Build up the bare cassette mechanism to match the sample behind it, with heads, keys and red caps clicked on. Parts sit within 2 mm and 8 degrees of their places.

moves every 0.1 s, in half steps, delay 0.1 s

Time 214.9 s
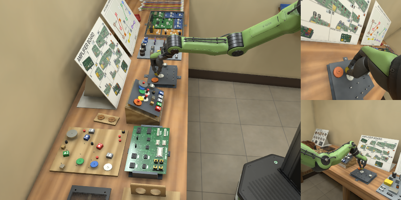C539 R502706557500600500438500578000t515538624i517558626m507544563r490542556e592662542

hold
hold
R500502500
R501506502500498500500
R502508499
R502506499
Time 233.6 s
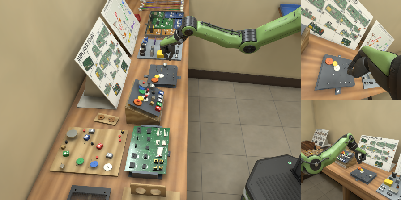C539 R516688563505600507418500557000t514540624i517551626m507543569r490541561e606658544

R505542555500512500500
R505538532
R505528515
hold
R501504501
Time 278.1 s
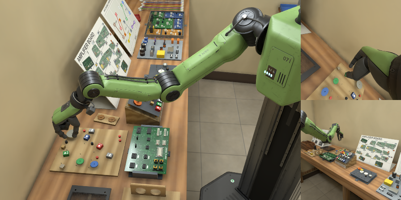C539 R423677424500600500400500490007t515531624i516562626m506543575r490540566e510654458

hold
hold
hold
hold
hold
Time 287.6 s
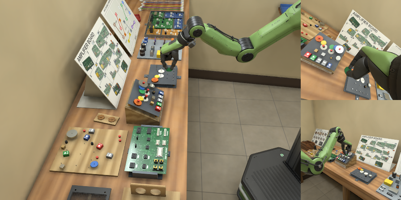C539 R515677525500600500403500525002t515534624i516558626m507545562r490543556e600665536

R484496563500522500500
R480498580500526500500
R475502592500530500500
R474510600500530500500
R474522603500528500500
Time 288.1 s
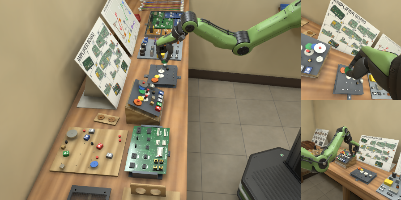C539 R509677546500600500412501547002t515534624i516558626m507545562r490543556e597659546

R476534599501526501500
R479552588501520501500
R483564574501514501500
R488566556500508500500
R493558541500504500500
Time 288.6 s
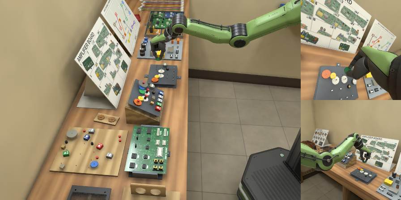C539 R504691567500600500421501561002t515534624i516558626m507545562r490543556e596655552

R496544525
R498532515
R500516506
R501506501
hold
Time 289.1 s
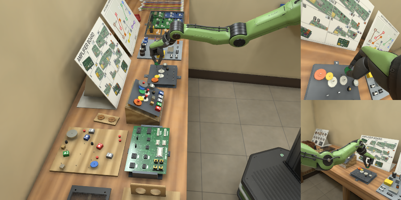C539 R503698571500600500421500561002t515534624i516558626m507545562r490543556e596655552

hold
R499506496500498500500
R499516493500496500500
R500528492500496500500
R500536494500496500500
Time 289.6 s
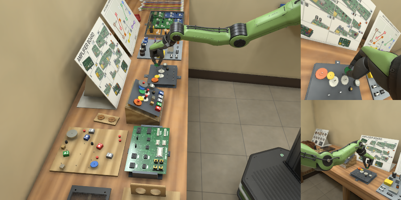C539 R503701570500600500420500560002t515534624i516558626m507545562r490543556e597656552

R500532497500496500500
R500522497
R500512497
hold
R500500500
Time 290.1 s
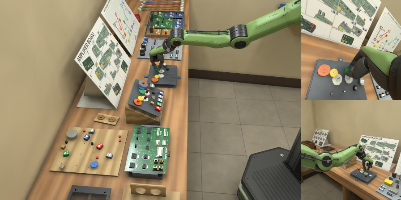C539 R503706569500600500419500558002t515534624i516558626m507545562r490543556e597656551

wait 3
R500504500
R500508503
R499508501500498500500
R500504500
hold
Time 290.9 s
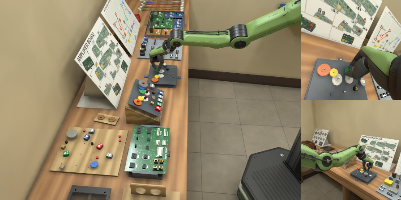C539 R502707569500600500418500557002t515534625i516558626m507545562r490543556e597656551

hold
R500500500
hold
R500500500
R500504500
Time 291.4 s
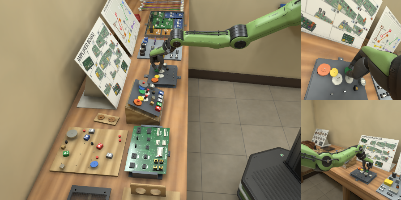C539 R502708569500600500418500557002t515534625i516558626m507545562r490543556e597656551

R500506500
R500508500
R500506500
Rt501510496i502490496m500500502r500499502
Rt500503499i500499499m500499507r500498506
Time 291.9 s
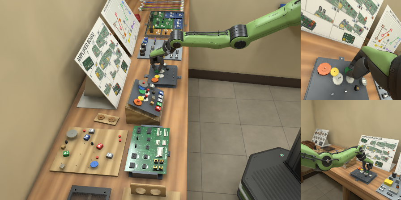C539 R502709569500600500418500557002t515534624i516558626m507545563r490543556e597656550

Rt500497500i499505500m500500507r500499507
Rt500496500i499506500m499499509r500500507
Rr500499505
Rt500498500
hold
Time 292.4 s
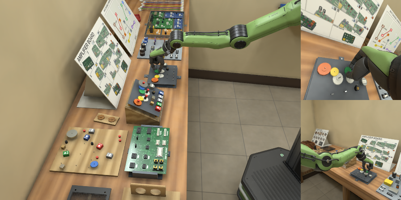C539 R502709569500600500418500557009t515530624i515564625m506544574r490540566e597656550

Rm500500501
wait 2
R500496500
R501492499
R501486499
R500480497500502500500i500499500
R499470493t501505499i501495499m500500499
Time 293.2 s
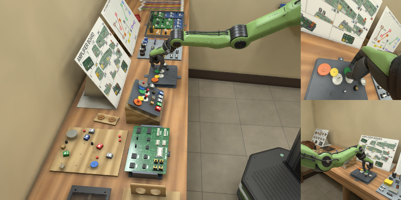C539 R503707569500600500418500558009t515530624i515564625m506544575r490540566e597656551

R500458484t500501500i500499500m500500499
R499444472500498500500m501500500
R498432459500494500500m500500501
R498424443500490500500
R498424432500484500500
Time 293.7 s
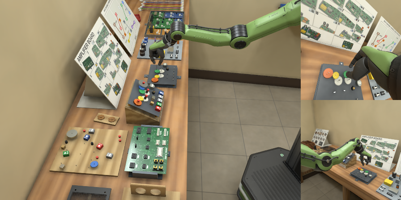C539 R502694563500600500417500556007t515531624i515562625m506544574r490540566e597656550

R498430419500480500500
R495440410500476500500
R497452404500472500500
R496462399500470500500
R496474394500468500500
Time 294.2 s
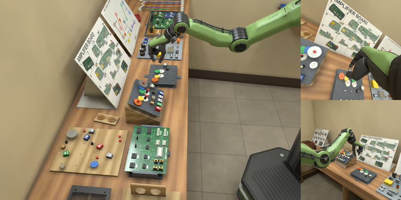C539 R502677539499600500406499535007t515531624i515562625m506544575r490540566e593656540

R495484392499466499500
R497492391500466500500
R495496392500466500500
R496502396500468500500
R497502404499472499500
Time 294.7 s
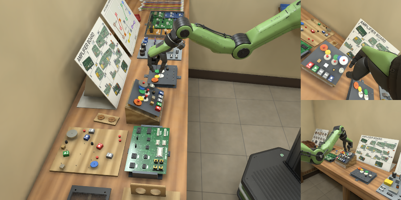C539 R501675514500600500400500509007t515531624i515562625m506544575r490540566e592656528

R498504419500478500500
R498504438500482500500
R499502463500490500500
hold
hold
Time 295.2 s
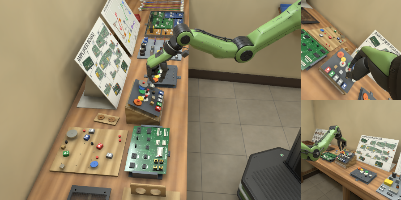C539 R500676499500600500400500493007t515531624i515562625m506544575r490540566e591654518

hold
B503500502
B511500506
B523500512
R496504498500500500500 B536501520
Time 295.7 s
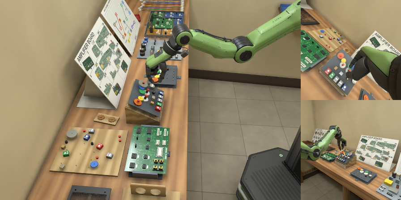C539 R497675496500600500400500492007t515531624i515562625m506544575r490540566e587654516

R493506495 B547501528
B556502532
B562502534
R499500498 B566503536
B568503536
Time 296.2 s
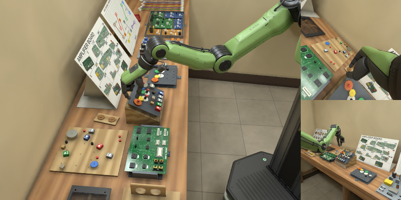C539 R470676465500600500402500481007t515531624i515562625m506544575r490540566e558654495

B568503535
B565502532
B560502530
B553502527
B543501522
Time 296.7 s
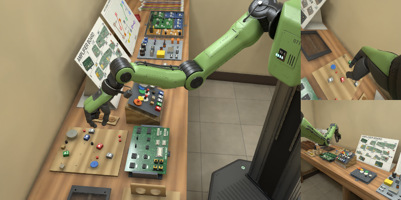C539 R443676429500600500405500470007t515531624i515562625m506544575r490540566e527654469

B531501515
R505496504 B519501509
hold
hold
hold
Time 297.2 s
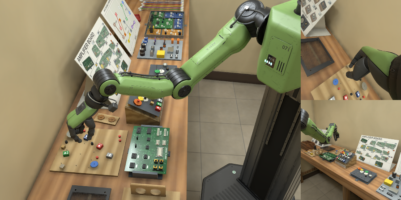C539 R437676419500600500406500467007t515531624i515562625m506544575r490540566e519654462

hold
hold
hold
hold
hold
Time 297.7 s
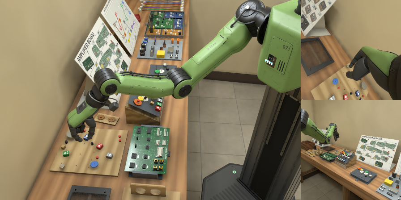C539 R437676419500600500406500467007t515531624i515562625m506544575r490540566e520654462

R504508509500502500500
R507522514500504500500
R508550516
R505572511
R504592507
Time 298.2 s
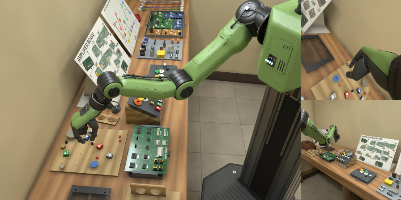C539 R438685422500600500405500469007t515531624i515562625m506544575r490540566e522659464

R500596504
R502588504
R501572502
R503554501
R500536500
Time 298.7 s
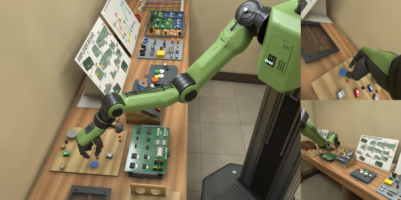C539 R439704423500600500405500469007t515531624i515562625m506544575r490540566e526663466

R500518500
R500506500
hold
hold
R502508495500498500500
R502514490500496500500
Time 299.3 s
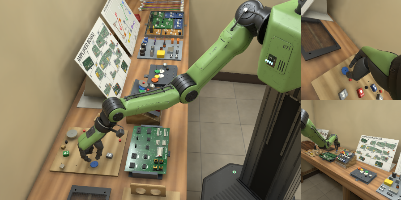C539 R439708423500600500405500468007t515531624i515562625m506544575r490540566e526664466

R502516490
R499512494500498500500
R501510497
hold
R500502500
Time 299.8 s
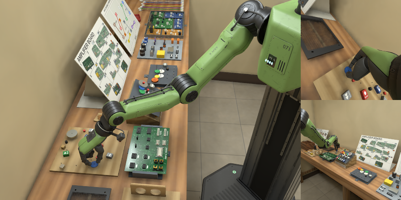C539 R439711421500600500406500466007t515531624i515562625m506544575r490540566e526663465

Rt500504500i500496500
Rt500505500i500495500
hold
Rt500504500i501495500
Rt500502499i500497499
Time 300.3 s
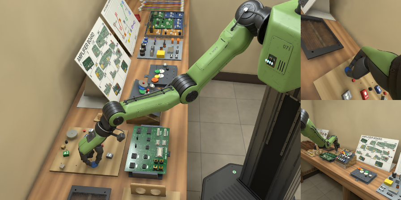C539 R439711421500600500406500466002t515535625i516559626m506544575r490540566e526663465

Rt501507497i502492497m500500498r500500499
Rt501513496i502487495m500500497r500500497
Rt502515495i503486494
Rm500500497r500500497
Rm500500497r500500497
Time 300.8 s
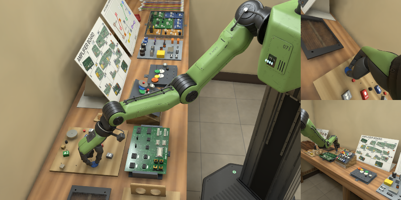C539 R439711421500600500406500466002t515534624i516558626m506544572r490540563e526663465

Rm500500497
Rm500500497r500500497
hold
Rm500500497r500501497
R500498500
R500494500m500500497r500501498
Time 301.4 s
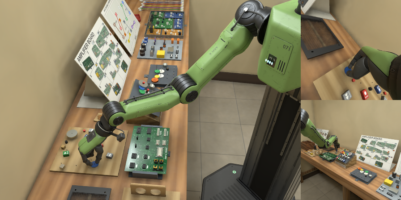C539 R439711421500600500406500466002t515534624i517558625m506544567r490541558e526663465

R500488500
R500480500i501486495m500501497r500501499
R503468501
R505454502
R512436505500502500500r500501499
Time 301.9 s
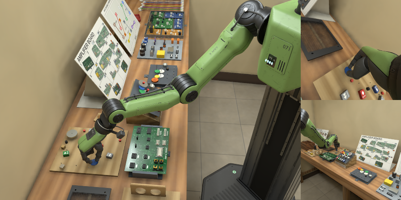C539 R439708421500600500406500467002t515534624i516558625m506545563r490542556e526663465

R517422507
R526408512500502500500
R535404516500504500500
R549408523
R562422527501504497500
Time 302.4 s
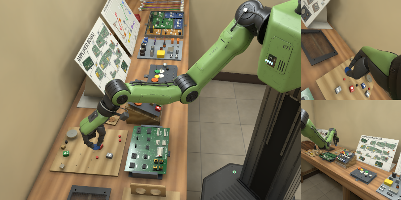C539 R446685424499600500405499469002t515534624i516558625m506545563r490543555e527665468

R572448533501504497500
R578474535
R570494534502502499500
R556504528
R534506514
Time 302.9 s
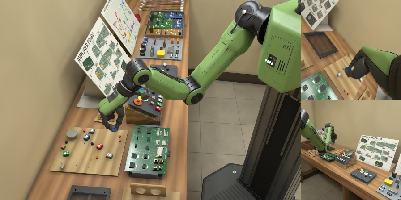C539 R463675433499600500404499471002t515534624i516558625m506545563r490543555e535673474

hold
hold
hold
R500500500
hold
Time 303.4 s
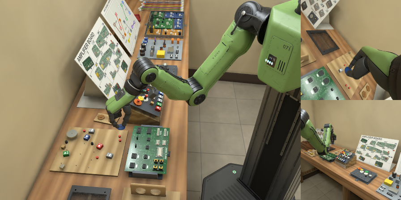C539 R466676434500600500404500471002t515534624i516558625m506545563r490543555e536674474

B497500498
B488500494
B475500490
B461500490
B450500489
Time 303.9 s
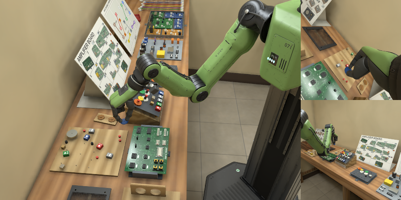C539 R472676446501600500403501476002t515534624i516558625m506545563r490543555e544674482

B441500484
B436500480
R501500502498502501500 B434500478
B435499476
B438499476
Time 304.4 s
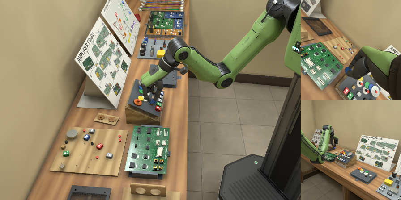C539 R498676471500600500401500485002t515534624i516558625m506545563r490543555e568674500

R499500498 B445499477
B455499479
B467499484
B481498489
R495504496
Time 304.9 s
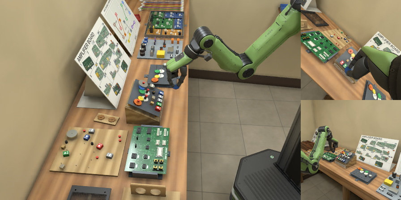C539 R520676491499600499400499492002t515534624i516558625m506545563r490543555e595674516

hold
hold
hold
hold
hold
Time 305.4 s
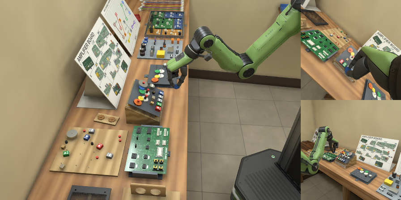C539 R520676491500600500400500492002t515534624i516558625m506545563r490543555e597674517

hold
R494500515500506500500 B500500500
R493498533500514500500
R491498553500524500500
R486498567500528500500
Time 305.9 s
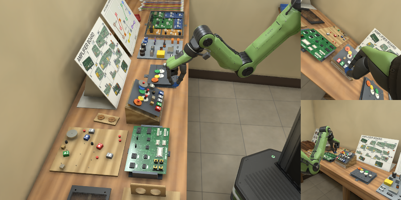C539 R519676497500600499400500501002t515534624i516558625m506545563r490543555e596673521

R483498579500534500500
R482498585500536500500
R482498588500538500500
R483500589502538499500
R482502590502538499500
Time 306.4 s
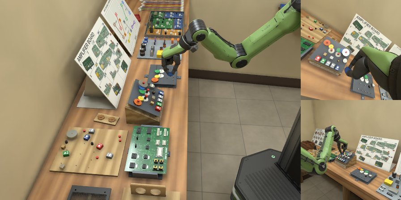C539 R515676518500600499405500532002t515534624i516558625m506545563r490543555e593670535

R482504590501538502500
R482506590501538502500
R481510593500538500500
R480514594502538499500
R479520597502536499500
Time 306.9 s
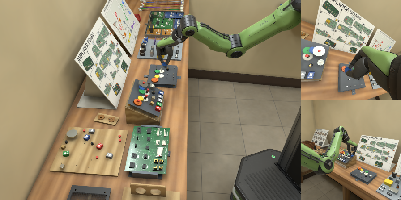C539 R510677539500600499420500559002t515534624i516558625m506545563r490543555e592666545

R480526602501536502500
R480534602501534502500
R482544595501530502500
R483552586500524500500
R488552570500516500500
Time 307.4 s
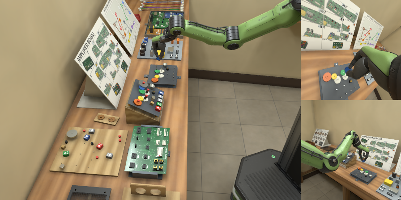C539 R504688566500600499442501581002t515534624i516558625m506545563r490543555e590659555

R492548555501508502500
R495538536501504502500
R497528522
R497514510
R500506503
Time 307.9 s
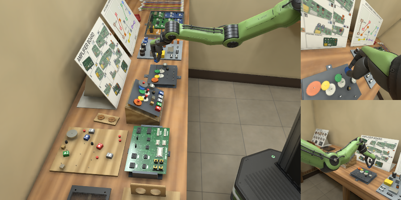C539 R502697575500600500446500584002t515534624i516558625m506545563r490543555e590658557

hold
hold
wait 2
R498516497500496500500
R496530495500492500500
R498538494500492500500
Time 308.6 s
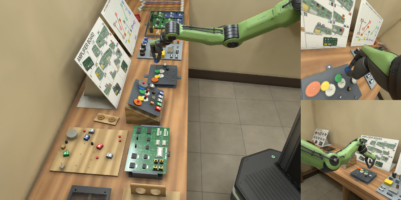C539 R502698575500600500445500583002t515534624i516558625m506545563r490543555e591659557

R498532497500494500500
R499520498
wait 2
R500500500
R500502500
R500504500500498500500
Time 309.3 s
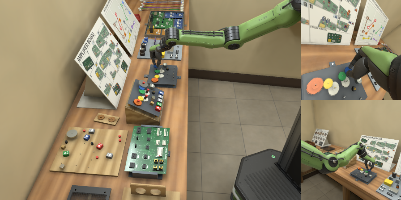C539 R502705574500600500441500581002t515534624i516558625m506545563r490543555e591660555

R500506500
R500506500
R500506500
hold
hold
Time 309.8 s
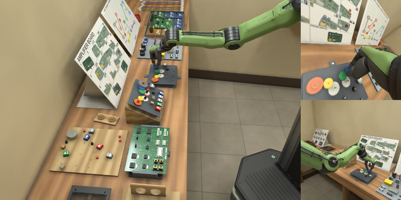C539 R502706574500600500440500580002t515534624i516558625m506545563r490543555e591660555

hold
R502506499500498500500
R502512499
R500512500500498500500
R500508500500498500500t502514495
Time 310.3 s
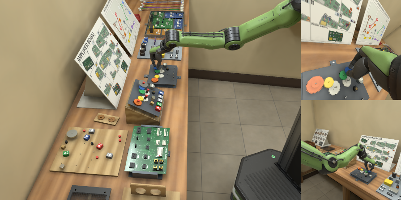C539 R502708574500600500440500580002t515535624i516558625m506545563r490543555e592661555

Rt501510497i501490497m500500502r500499503
Rt501502499i500498499m500499504r500499505
Rt500496500i499504500m500497508r500496507
Ri499505500m500499509r500498507
Rt500495500i499506500r500499506
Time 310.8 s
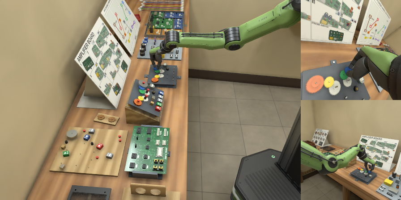C539 R502708574500600500439500579005t515532624i515561625m506542570r490539563e592661555

Rt501498500i500502500
Rt500499500m500501502
Rm500500501
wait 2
R499496498
R499492498
R500486500500502500500
